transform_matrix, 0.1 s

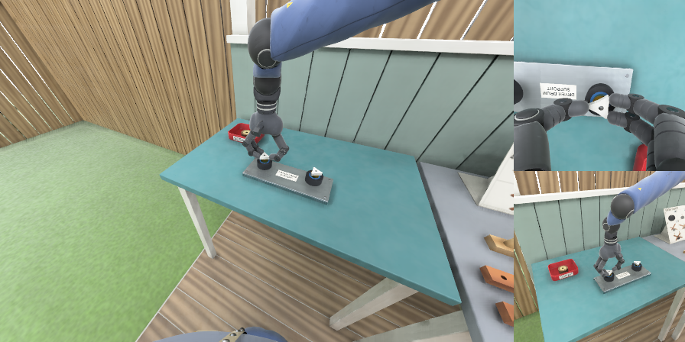R 653 90 74, 0 -1 -100, 26 97 -1, 28, tips 0 -27 158, 15 24 160, -15 23 160. Camera 138 15 455, 74 15 -65, 20 -98 0
matrix: -0.966 0.258 0.002 0.653 0.258 0.966 -0.008 0.090 -0.004 -0.008 -1.000 0.074; gripper: 0.028; thumb: 0.000 -0.027 0.158; index: 0.015 0.024 0.160; middle: -0.015 0.023 0.160

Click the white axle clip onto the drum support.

matrix: -0.966 0.258 0.002 0.652 0.258 0.966 -0.008 0.090 -0.004 -0.007 -1.000 0.072; gripper: 0.012; thumb: 0.000 -0.014 0.152; index: 0.015 0.013 0.155; middle: -0.015 0.012 0.155
